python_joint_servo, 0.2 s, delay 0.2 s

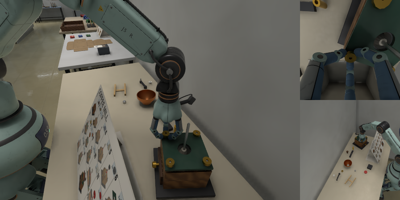R joints 29 42 81 4 51 86, 500 -283 902, 0 -1 -100, -45 -89 1, 19, tips 0 -17 146, 16 9 146, -15 9 146. Torso joints 277. Base. Camera 314 -606 1303, 30 76 -57, 93 -37 -1
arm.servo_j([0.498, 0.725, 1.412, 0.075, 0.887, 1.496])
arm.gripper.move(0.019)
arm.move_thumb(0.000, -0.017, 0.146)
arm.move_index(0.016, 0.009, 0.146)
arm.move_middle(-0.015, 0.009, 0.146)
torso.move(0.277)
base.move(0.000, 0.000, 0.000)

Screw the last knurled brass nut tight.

arm.servo_j([0.500, 0.727, 1.406, 0.077, 0.891, 2.396])
arm.gripper.move(0.004)
arm.move_thumb(0.000, -0.007, 0.142)
arm.move_index(0.002, 0.003, 0.139)
arm.move_middle(-0.001, 0.002, 0.139)
